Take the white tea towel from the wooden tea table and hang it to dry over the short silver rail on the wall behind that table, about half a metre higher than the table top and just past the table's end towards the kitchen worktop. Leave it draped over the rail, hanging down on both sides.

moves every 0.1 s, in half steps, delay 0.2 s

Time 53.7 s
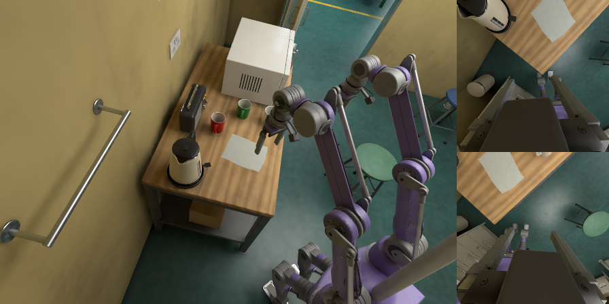C555 R635690438500600500584500554080e682672365 L561690390500600500584500554080e608671316

hold
R500502500 L500502500
Re510480486 Le508480486
Re516462477 Le514464477
Re520446468 Le519448470
R500502500e522438465 L500502500e520440468
Re520436468 Le521438470
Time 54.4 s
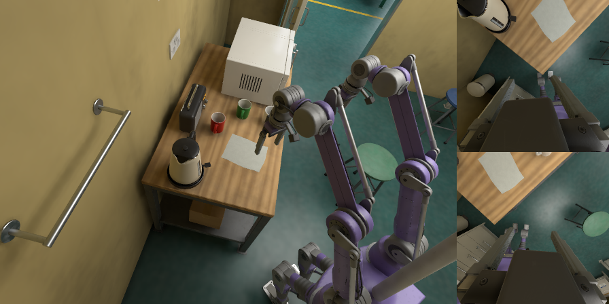C555 R635690438500600500584500554080e684666361 L561690390500600500584500554080e610665313

Re519434472 Le517436472
R500502500e516434475 Le516434475
Re514434479 Le512436479
Re511438484 Le511440484
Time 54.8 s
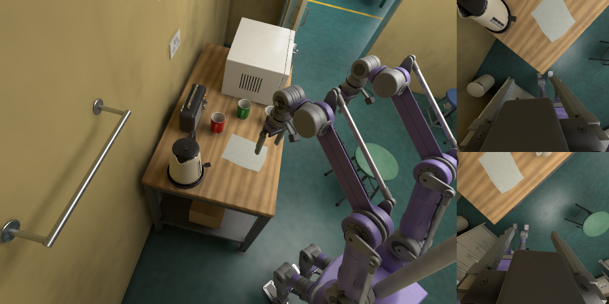C555 R635691438500600500584500554080e688652355 L561691390500600500584500554080e614652307

R500500500e508446486 Le508446486
Re506454491 L500500500e506454491
R500498500e503464495 Le503464495
Re502474498 L500498500e502474498
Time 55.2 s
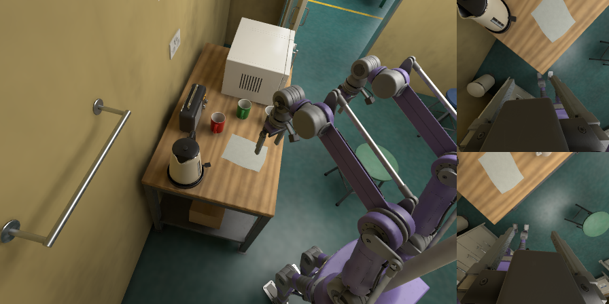C555 R635691438500600500584500554080e690640351 L561691390500600500584500554080e616640304

R500498500 L500498500e500486500
hold
hold
L501520518500496502478
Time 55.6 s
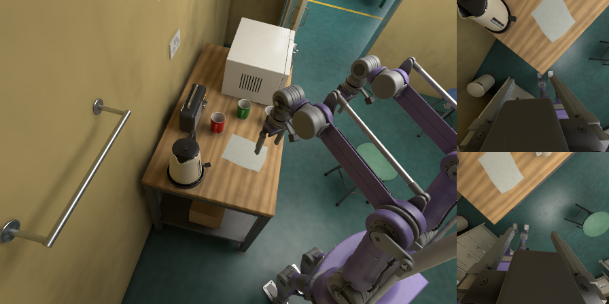C555 R635691438500600500584500554080e691636351 L561691390500600500584500554080e616636303

L501542540500490502500
L501562557500486502500
L500574565501484504500
L501580569503482504500
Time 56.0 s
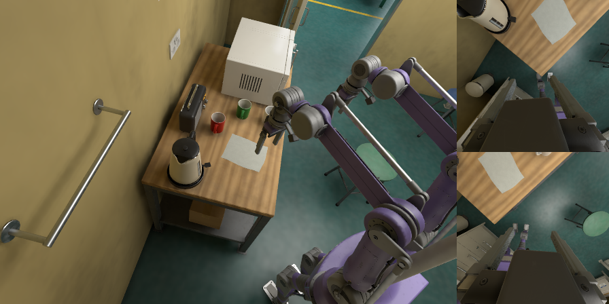C555 R635690438500600500584500554080e691637351 L561697395499600500582501558061e614638308

L501582573503482504500
R500500500 L501582573503480504500
L502582575503480504500
L500582573503480504500
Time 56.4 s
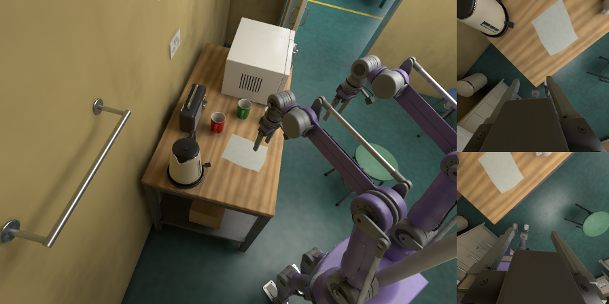C555 R635690438500600500584500554080e691637351 L561714410496600501573502568058e610643319

L501584573503480504500
L501584573503478504500
L501582573505478503500
L501582573505480503500
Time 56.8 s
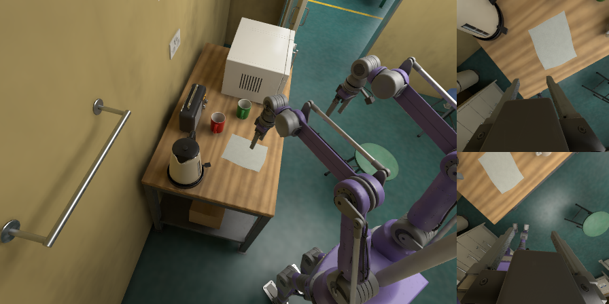C555 R635691438500600500584500554080e691637351 L562734428493600502560503580058e606653333

L501582573505480503500
L501580571505478503500
L502576567505478503500
L501566557504482501500
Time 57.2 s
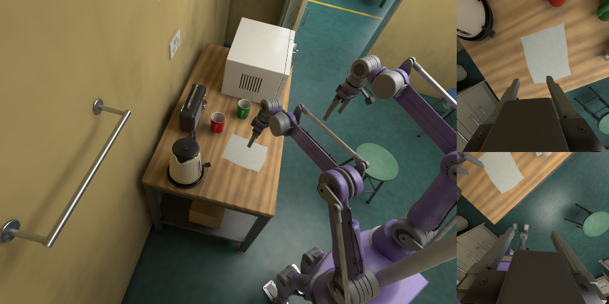C555 R635691438500600500584500554080e691637351 L562752443491600503547502588058e604667347

L501554547502486502500
L500538533502490502500
L502526522502494502500
L500512512
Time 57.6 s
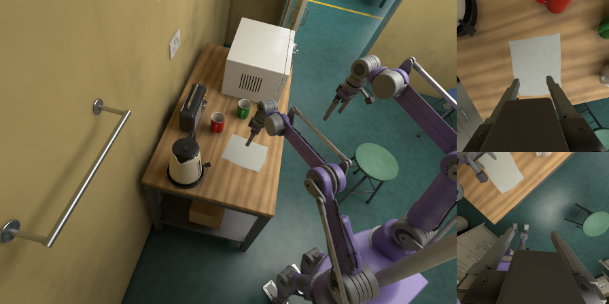C555 R635691438500600500584500554080e691637351 L562763453489599504537501593058e603681355

hold
hold
hold
L485518505503498504500
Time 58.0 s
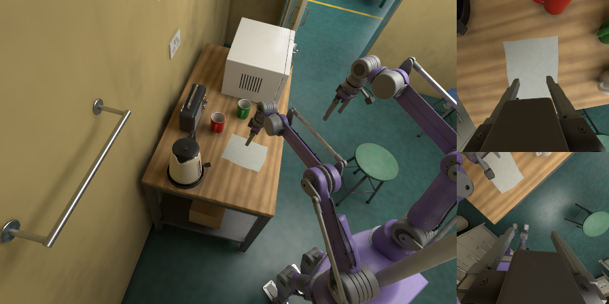C555 R635690438500600500584500554080e691637351 L562766455489599504536500593058e603683356

L468536512503498507500
L456550516504500509500
L453554519504502511500
L453556519505502513500
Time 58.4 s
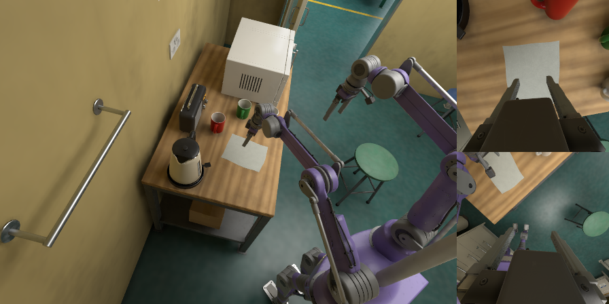C555 R635690438500600500584500554080e691637351 L557772457484599506535500594058e601688358

L455556519505500513500
L462554515504500509500
L474552511503500506500
L485546505501500504500
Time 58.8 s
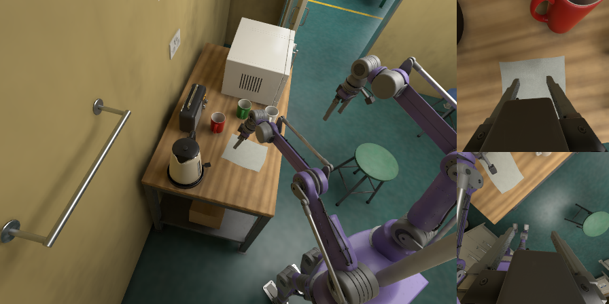C555 R635690438500600500584500554080e691637351 L547784461476597509536500593058e599700361

L493538503
L498530500
L500522500
L500516500
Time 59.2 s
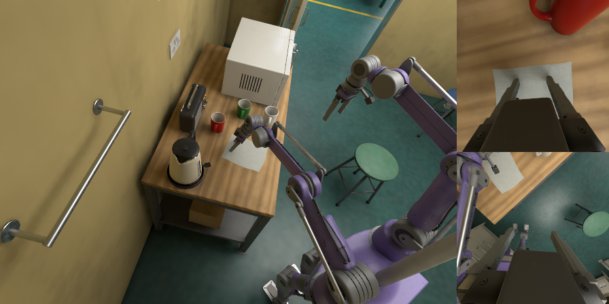C555 R635690438500600500584500554080e691637351 L545792462474596510536500593058e598707362

L500516500500500500500
hold
hold
L498512500500500498490
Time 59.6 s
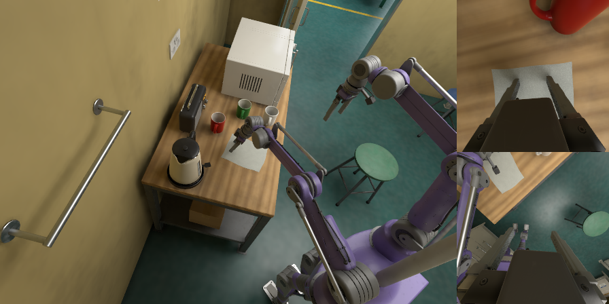C555 R635690438500600500584500554080e691636351 L545792462474596510536500593058e598706362

L498508500500500498490
L498506500500500498490
L500506502500500500490
L500506502500500500490
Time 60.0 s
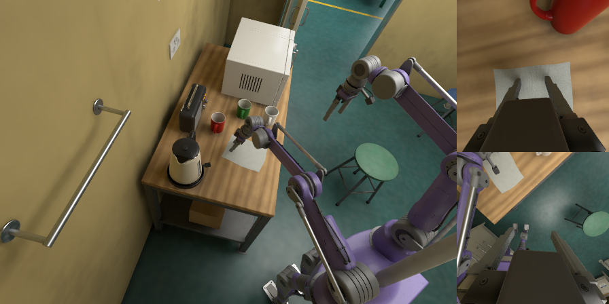C555 R635690438500600500584500554080e691637351 L545792462474596510536500593048e598706362

L500506502500500500490
L498506500500500498490
L498506500500500498490
L498506500500500500490
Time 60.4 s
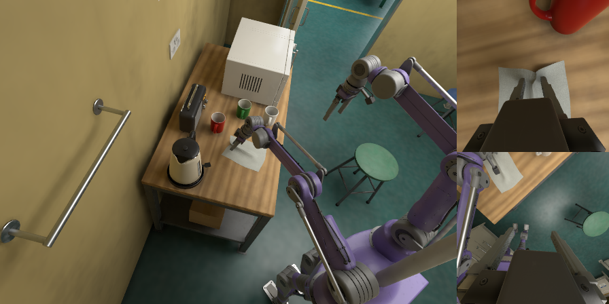C555 R635690438500600500584500554080e691637351 L545792462474596510536500593029e598707362

L500506500500500500490
L500506500500500500490
L500504500500500500493
L502494502500500500495
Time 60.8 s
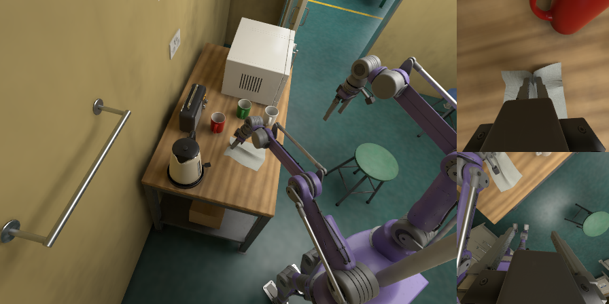C555 R635690438500600500584500554080e691637351 L545792462474596510536500593005e598706362

L504480501
L506458499500502498500
L507442497498506498500
L513428493498514498500
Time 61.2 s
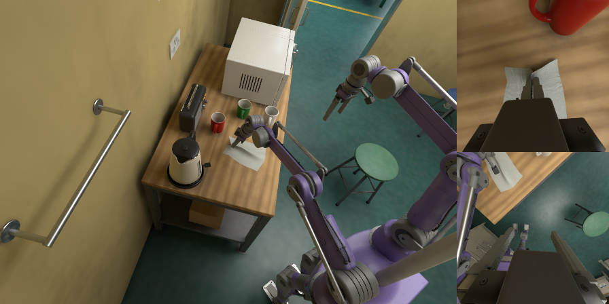C555 R635690439500600500584500554080e691637351 L546788462475596510536500593003e598703361

L517418495497520496500
L519416494497528494500
L521422492495532495500
L521424492497534494500
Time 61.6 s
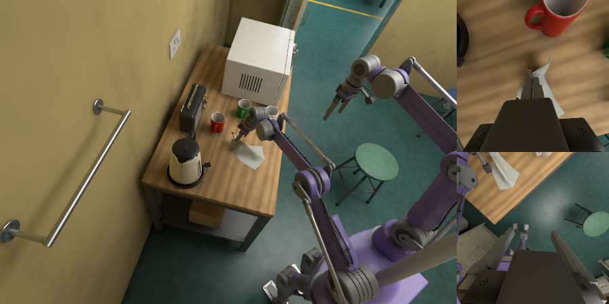C555 R635690438500600500584500554080e691637351 L550769460479597512552501585003e599691358

L521426494497536494500
L519426494497536496500
L521426494499534496500
L521426494499534496500
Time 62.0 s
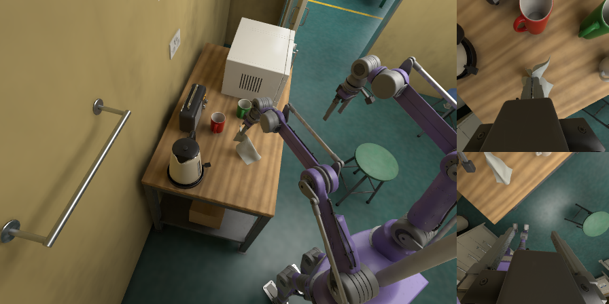C555 R635690438500600500584500554080e691637351 L554753459486598514572500569003e601681354

L519428494499532496500
L517436495499528496500
L515448495501524496500
L511460496502520498500
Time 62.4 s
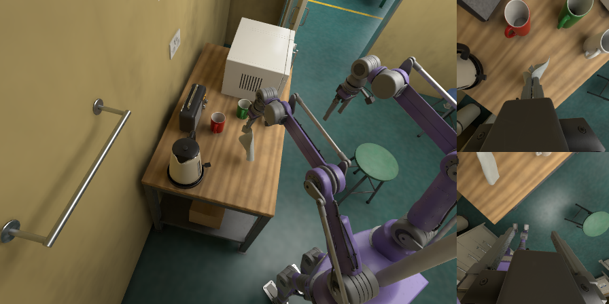C555 R635690438500600500584500554080e691637351 L558738458492598516586498551003e602675351

L508470499502514498500
L504484499500508500500
hold
hold
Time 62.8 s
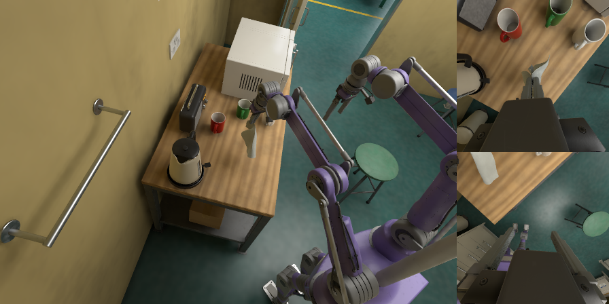C555 R635690438500600500584500554080e691637351 L559733457494598518590497544003e602673350

L500500500
hold
hold
hold
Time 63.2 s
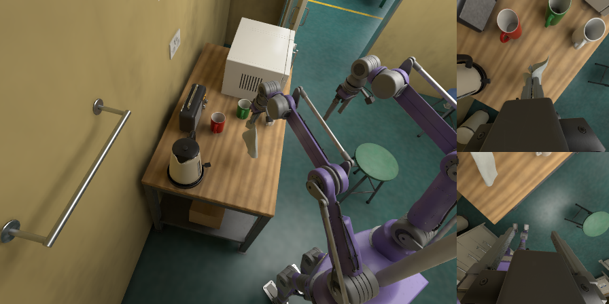C555 R635690438500600500584500554080e691637351 L559733457494598518590497544003e602673350

hold
hold
hold
hold
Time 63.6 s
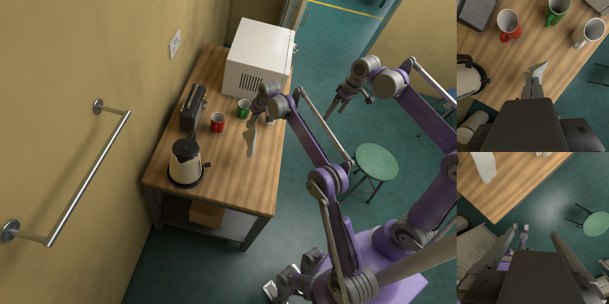C555 R635690438500600500584500554080e691637351 L559733457494598518590497544003e602673350

hold
hold
hold
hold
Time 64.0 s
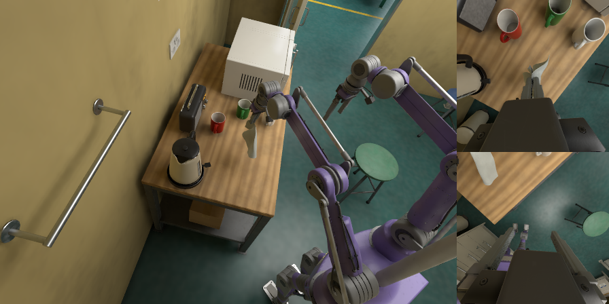C555 R635690438500600500584500554080e691637351 L559733457494598518590497544003e602673350

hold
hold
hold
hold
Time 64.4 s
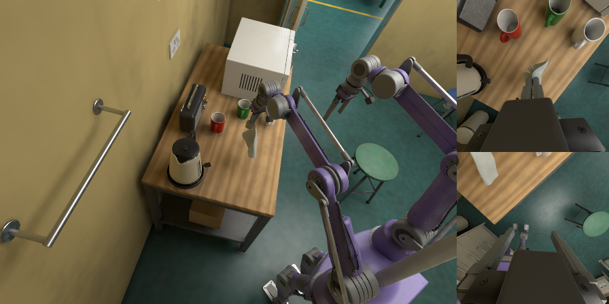C555 R635690438500600500584500554080e691637351 L559733457494598518590497544003e602673350

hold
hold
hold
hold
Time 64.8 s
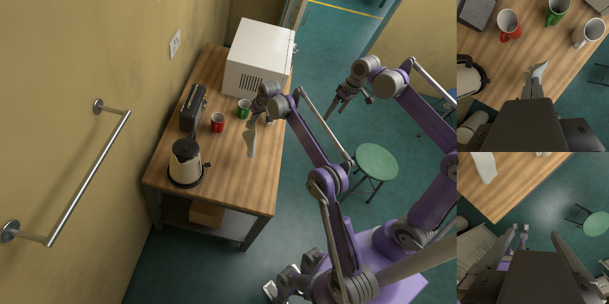C555 R635690438500600500584500554080e691637351 L559733457494598518590497544003e602673350

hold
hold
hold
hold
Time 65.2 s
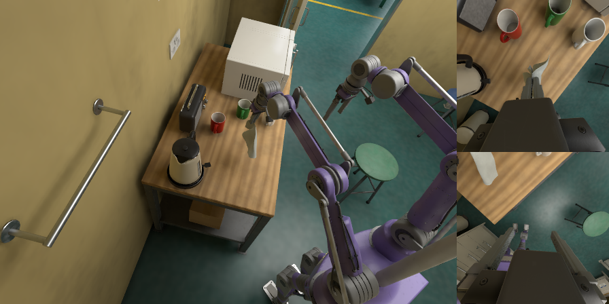C555 R635690438500600500584500554080e691637351 L559733457494598518590497544003e602673350

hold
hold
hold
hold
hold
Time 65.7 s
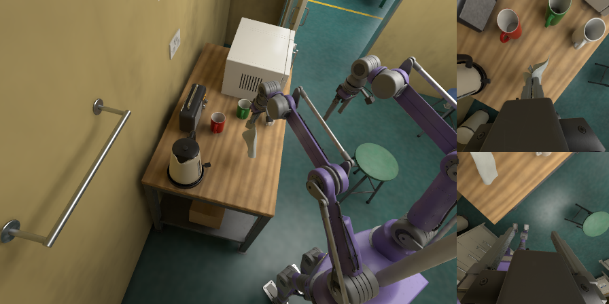C555 R635690438500600500584500554080e691637351 L559733457494598518590497544003e602673350

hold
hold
L489482484504498501500
L477462464511496504500
L468446447516496507500
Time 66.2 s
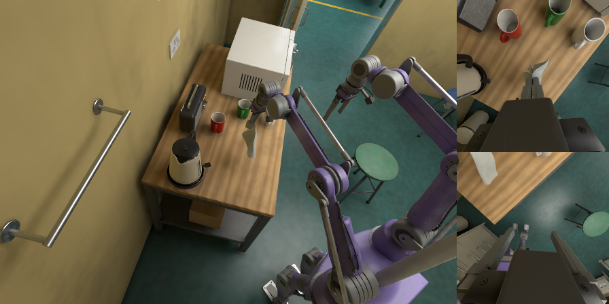C555 R635691439500600500584500554080e691637351 L559732456494598519590497544003e602670348

L462436440516494509500
L457430435518492511500
L457430433518492511500
L456430431519490513500
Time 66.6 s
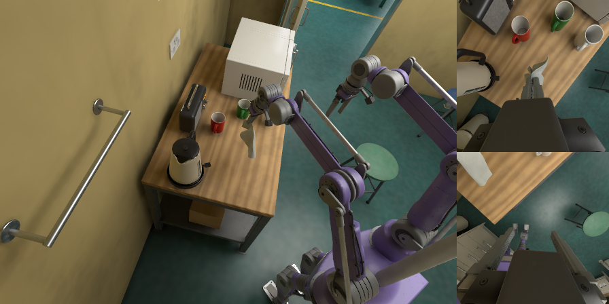C555 R635690438500600500584500554080e691637351 L552721446488595528588497547003e605653332

L455428431517490513500
L454430429517490513500
L452432430519490515500
L452434428519488515500
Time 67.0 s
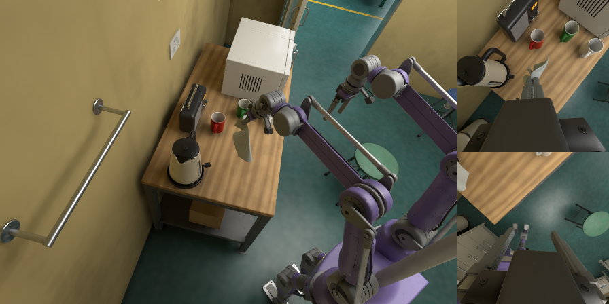C555 R635690438500600500584500554080e691637351 L542706431477589539585498553003e610641315

L451436424519486515500
L451440422519484517500
L449440422520484519500
L448442420518484519500
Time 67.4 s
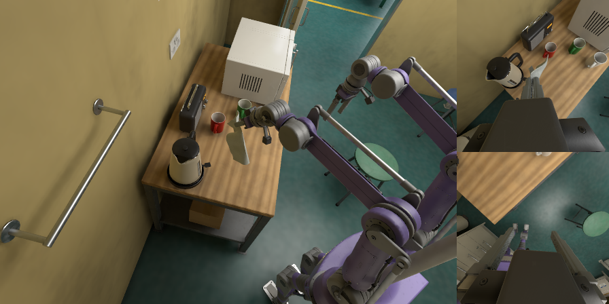C555 R635690438500600500584500554080e691637351 L531690413462578550579499561003e618635299

L446446419518484519500
L446448417520482521500
L445450415520480521500
L445452413519480523500
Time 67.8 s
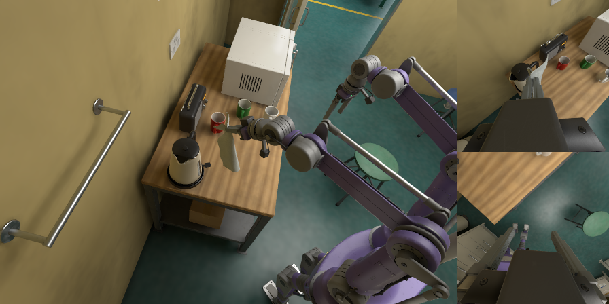C555 R635690438500600500584500554080e691637351 L519678396446564554571501570003e627633288

L445454413519480523500
L443456411519478523500
L443456411517478525500
L444456409517478525500
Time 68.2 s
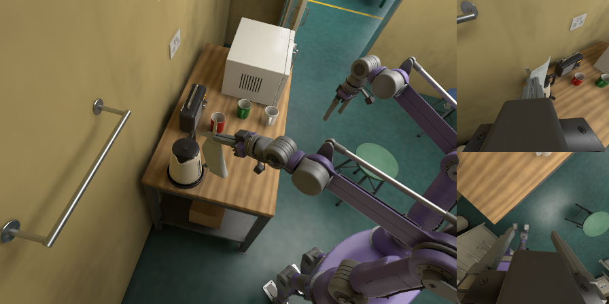C555 R635690438500600500584500554080e691637351 L508668377429546553560500580003e636633282

L446454408517478525500
L446454406515480528500
L444454407513480528500
L443456405513478528500
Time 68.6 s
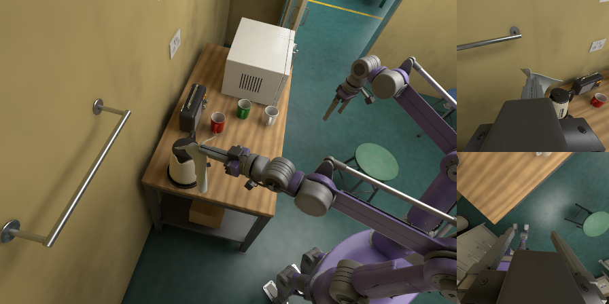C555 R635690438500600500584500554080e691637351 L498660360416528546548500588003e641634281

L445456404511480528500
L448456406511480526500
L451458412509482525500
L457466423508484523500
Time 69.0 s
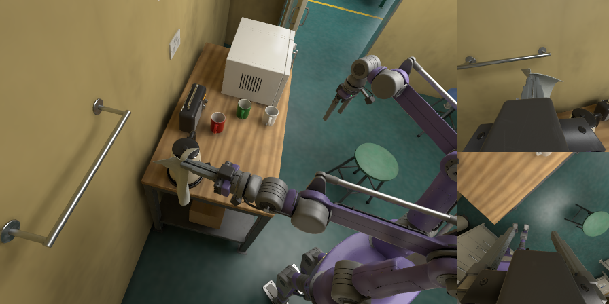C555 R635690438500600500584500554080e691637351 L486650341407506535535501594003e642634284

L465472435506488519500
L477478451505490513500
L484484468502494510500
L493492483501496506500
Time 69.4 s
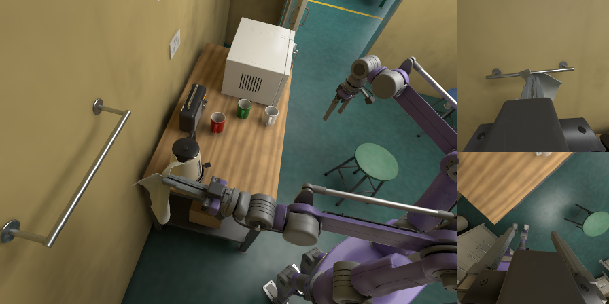C555 R635690438500600500584500554080e691637351 L478643325404489525525500597003e638634286

hold
hold
hold
hold
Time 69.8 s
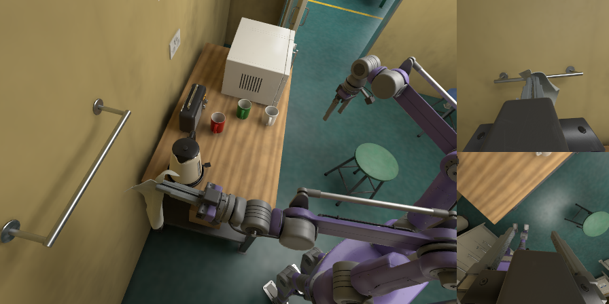C555 R635690438500600500584500554080e691637351 L477642323404486523523500597003e637633287

hold
hold
hold
hold
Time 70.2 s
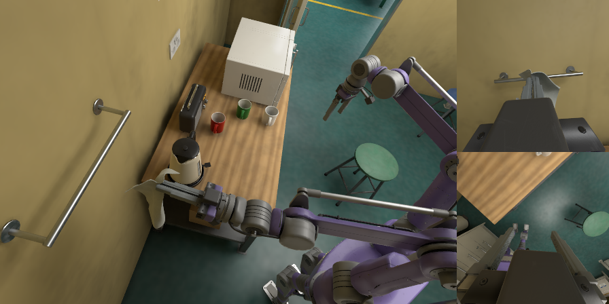C555 R635690438500600500584500554080e691637351 L477642323404486523523500597003e637633287

hold
hold
L478500502
L456502506
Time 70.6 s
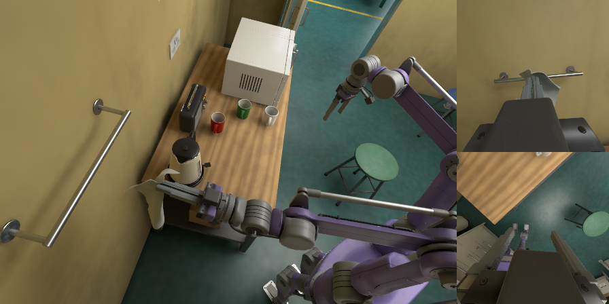C555 R635690438500600500584500554080e691637351 L477642323404486523523500597003e637633287

L440502507500498500500
L438502508
L434502508
L430502507
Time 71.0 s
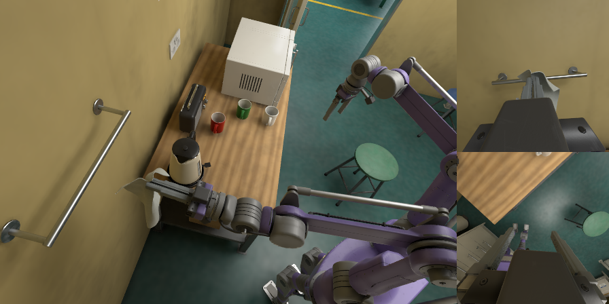C555 R635690438500600500584500554080e691637351 L467642324403486522523500597003e627633289

L424502508500498500500
L422502508
L425502510
L430502509
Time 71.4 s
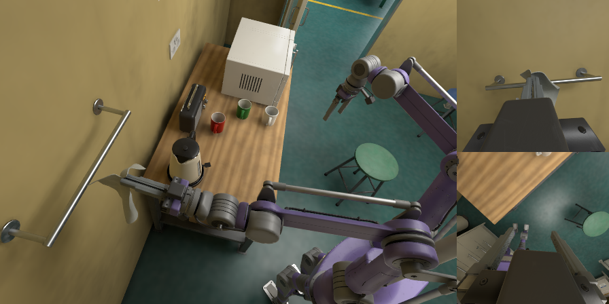C555 R635690438500600500584500554080e691637351 L450643326403486521522500598003e611635292

L436502508
L440502507500498500500
L444500506
L450502507
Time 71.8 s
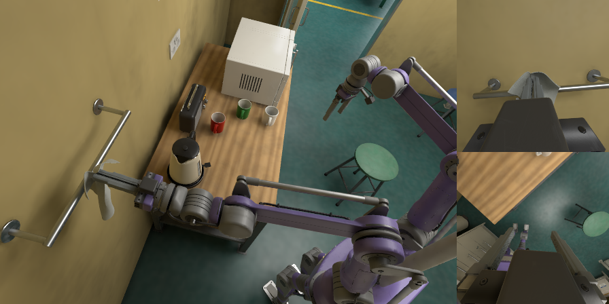C555 R635690438500600500584500554080e691637351 L437643328403486521521500598003e598640295

L458504504
L464508503
L472514503
L480518504
